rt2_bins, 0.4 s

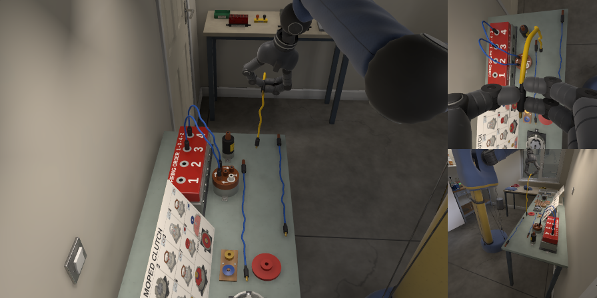R 238 -757 568, -12 -36 -92, -50 82 -26, 2, tips 0 -14 156, 15 10 160, -15 12 160. Base. Camera 1104 -270 1193, -60 -44 -66, -59 81 -1

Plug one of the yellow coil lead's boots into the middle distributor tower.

0 55 108 90 122 177 123 255 128 128 128 128 128 128 128 128 128 128 128 128
